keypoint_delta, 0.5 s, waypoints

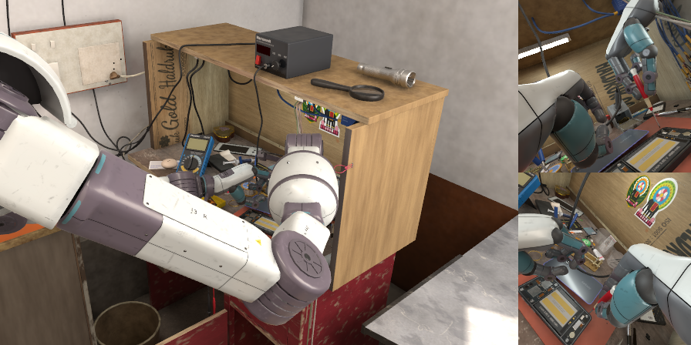R 115 731 1212, -6 100 7, 27 -5 96, 0, tips 22 43 153, 25 69 155, 9 56 79. L 44 764 1285, 73 65 21, -57 75 -34, 0, tips 24 -45 133, 27 -72 136, 9 -54 92. Base. Camera 1592, 1 47 88, 100 -3 0

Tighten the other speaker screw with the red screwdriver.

R502502498500500500500500500t503514496i502486495 L500501499500501501500501501t500500500i500500500m500500499 B500500500
